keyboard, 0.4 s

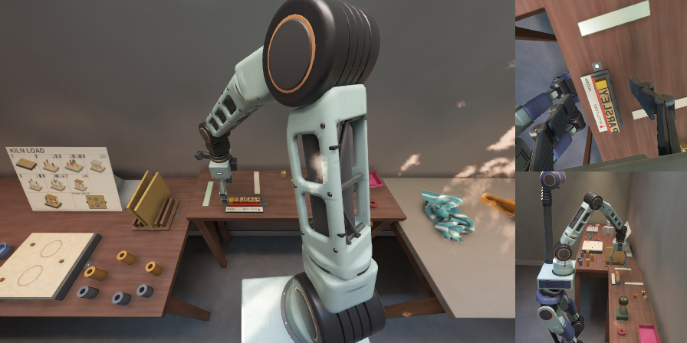R -121 555 416, 0 100 0, 1 0 100, 93. Base. Camera 659, 0 73 68, 100 0 0

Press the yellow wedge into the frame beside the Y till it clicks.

> r75 z44
